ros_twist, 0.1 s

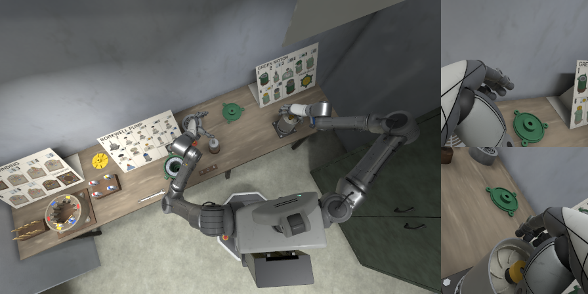R 609 -229 171, 0 0 -100, 55 84 0, 104, tips 8 -15 130, 25 117 132, 7 118 132, -11 118 128. L 556 241 290, 19 -74 -64, -97 -26 1, 104, tips 8 15 130, 25 -117 132, 7 -117 133, -12 -118 128. Base. Camera 97 202 1436, 28 -1 -96, -7 -100 -1

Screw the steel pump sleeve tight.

right_twist: {linear: {x: 0.036, y: 0.010, z: 0.027}, angular: {x: 0.08, y: -0.13, z: 0.29}}
right_gripper: {position: 0.103}
right_thumb: {thumb_x: 0.000, thumb_y: 0.000, thumb_z: 0.000}
right_index: {index_x: 0.000, index_y: 0.000, index_z: 0.000}
right_middle: {middle_x: 0.000, middle_y: 0.000, middle_z: 0.000}
right_ring: {ring_x: 0.000, ring_y: 0.000, ring_z: 0.000}
left_twist: {linear: {x: 0.000, y: 0.000, z: 0.000}, angular: {x: 0.00, y: 0.00, z: 0.00}}
left_gripper: {position: 0.104}
left_thumb: {thumb_x: 0.000, thumb_y: 0.000, thumb_z: 0.000}
left_index: {index_x: 0.000, index_y: 0.000, index_z: 0.000}
left_middle: {middle_x: 0.000, middle_y: 0.000, middle_z: 0.000}
left_ring: {ring_x: 0.000, ring_y: 0.000, ring_z: 0.000}
cmd_vel: {linear: {x: 0.000, y: 0.000}, angular: {z: 0.00}}
